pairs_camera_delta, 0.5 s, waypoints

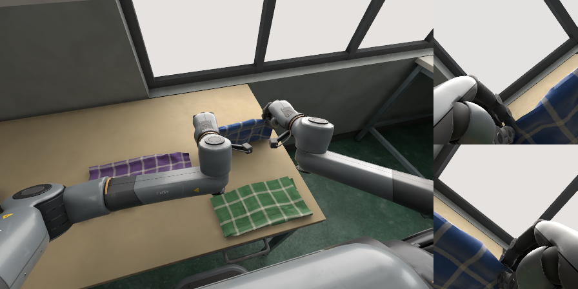R 177 -81 673, -10 21 97, -21 -96 18, 0, tips 16 45 120, 24 57 124, 6 57 124, -13 52 121. L -30 -42 641, -11 20 97, 21 96 -18, 0, tips 18 -46 121, 25 -59 125, 6 -57 124, -13 -52 121. Base. Head -14 52. Camera 1353, 0 -62 -79

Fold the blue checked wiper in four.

R: position x=+10 y=+51 z=-5 rotation rx=+1.9 ry=-0.4 rz=+0.3 thumb thumb_x=+3 thumb_y=+17 thumb_z=-8 index index_x=-1 index_y=-15 index_z=-6 middle middle_x=+0 middle_y=-7 middle_z=-3 ring ring_x=+0 ring_y=+1 ring_z=+0 | L: position x=+11 y=+52 z=-5 rotation rx=+1.8 ry=-0.4 rz=+0.3 thumb thumb_x=+3 thumb_y=-18 thumb_z=-8 index index_x=-1 index_y=+18 index_z=-7 middle middle_x=+0 middle_y=+7 middle_z=-3 ring ring_x=+0 ring_y=+0 ring_z=+0 | base forward=+0 left=+0 turn_left=+0.0 | head pan=+0.1 tilt=+0.0
